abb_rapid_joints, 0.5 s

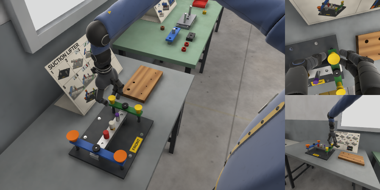R joints 105 16 -117 101 -69 10 -96, 741 -14 113, 0 -6 -100, -4 -100 6, 38, tips 0 -30 176, 15 30 178, -15 30 178. Torso joints 756. Base. Camera 180 466 856, 43 -56 -71, -79 -61 0
MoveAbsJ [105.4,16.4,-117.0,100.6,-69.1,9.9,-95.6], vmax, fine, tool0;
g_MoveTo 37.9;
Set_thumb [0.0,-30.5,176.3];
Set_index [15.2,29.6,178.2];
Set_middle [-15.2,30.2,178.0];
Set_torso [755.6];
Set_base [0.0,0.0,0.0];

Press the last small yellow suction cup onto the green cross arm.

MoveAbsJ [110.0,17.8,-115.2,102.6,-70.3,13.9,-95.1], vmax, fine, tool0;
g_MoveTo 65.8;
Set_thumb [0.0,-48.0,176.3];
Set_index [15.2,46.5,178.2];
Set_middle [-15.2,46.5,178.0];
Set_torso [754.3];
